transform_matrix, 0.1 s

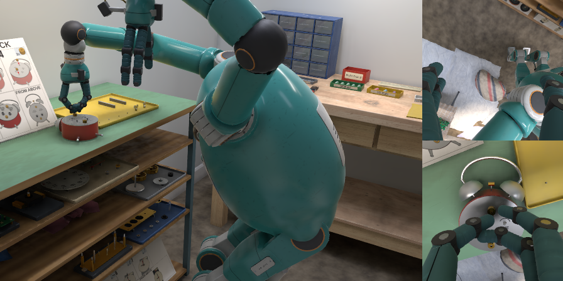R 559 -88 80, 0 0 -100, -66 -76 0, 0, tips 0 -6 142, 12 15 146, -12 -12 125. L 248 362 328, 0 0 -100, 0 -100 0, 126, tips 0 75 145, 12 -74 147, -12 -74 147. Base. Camera 14 1334 559, 8 -93 -36, -99 -11 6
right matrix: 0.755 -0.655 0.004 0.559 -0.655 -0.755 0.000 -0.088 0.003 -0.003 -1.000 0.080; gripper: 0.000; thumb: 0.000 -0.006 0.142; index: 0.012 0.015 0.146; middle: -0.012 -0.012 0.125
left matrix: 1.000 0.000 0.001 0.248 0.000 -1.000 0.000 0.362 0.001 0.000 -1.000 0.328; gripper: 0.126; thumb: 0.000 0.075 0.145; index: 0.012 -0.074 0.147; middle: -0.012 -0.074 0.147
base: 0.000 0.000 0.000

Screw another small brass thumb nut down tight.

right matrix: 0.756 -0.654 0.005 0.559 -0.654 -0.756 -0.002 -0.088 0.005 -0.001 -1.000 0.074; thumb: 0.000 -0.002 0.140; middle: -0.012 -0.015 0.124
left matrix: 1.000 -0.001 0.000 0.248 -0.001 -1.000 0.000 0.362 0.000 0.000 -1.000 0.328
